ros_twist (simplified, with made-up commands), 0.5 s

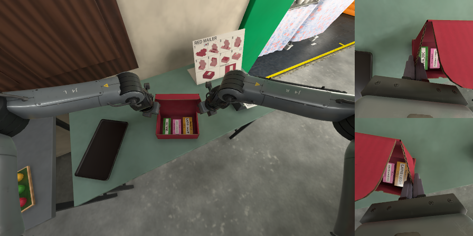R 565 -136 177, 31 11 -94, 35 -94 0, 6. L 559 125 176, 32 -6 -94, -18 -98 0, 6. Base. Head 0 62. Camera 224 0 732, 47 0 -88, 0 -100 0

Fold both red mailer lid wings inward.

right_twist: {linear: {x: -0.010, y: 0.046, z: -0.002}, angular: {x: 0.01, y: -0.01, z: -0.72}}
right_gripper: {position: 0.000}
left_twist: {linear: {x: -0.024, y: -0.032, z: -0.019}, angular: {x: -0.03, y: -0.25, z: 0.45}}
left_gripper: {position: 0.000}
cmd_vel: {linear: {x: 0.000, y: 0.000}, angular: {z: 0.000}}
head: {pan: 0.00, tilt: 0.00}
